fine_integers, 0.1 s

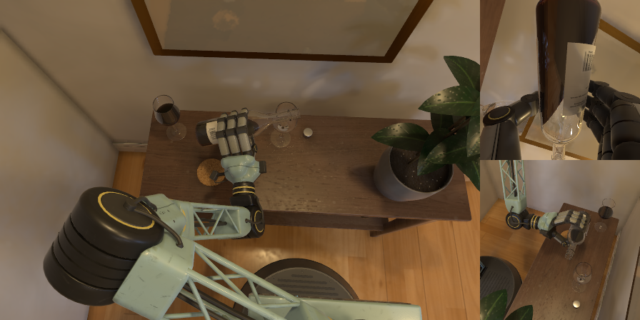R 616 276 1002, 100 9 1, -4 39 92, 63, tips 0 -40 175, 30 45 178, 0 45 178, -30 45 178. Camera 207 236 1858, 33 4 -94, 6 -100 -2
61572,27570,100249,8494,14108,9798,6254,0,-4043,17538,3035,4529,17793,0,4542,17791,-3034,4550,17802

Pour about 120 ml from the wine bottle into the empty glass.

63554,29489,99418,9303,14123,11405,4798,0,-1228,16753,3034,2941,17527,0,2936,17531,-3034,2829,17537
